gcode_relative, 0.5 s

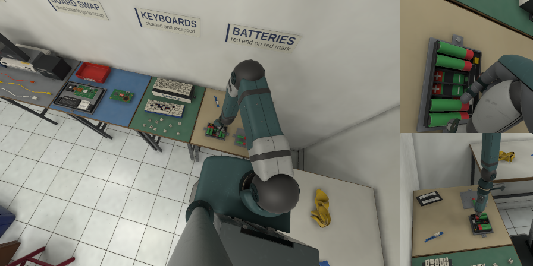R 431 148 58, -14 -42 -90, 57 71 -42, 15, tips 15 25 124, 15 69 125, 7 42 73. Camera -5 188 1040, 36 9 -93, 25 -97 0

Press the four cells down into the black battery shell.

G91 G1 X-0.8 Y-14.2 Z0.0 A21.1 B-2.3 C-39.7 S14.9
M100 (middle) 0.0 0.8 1.1
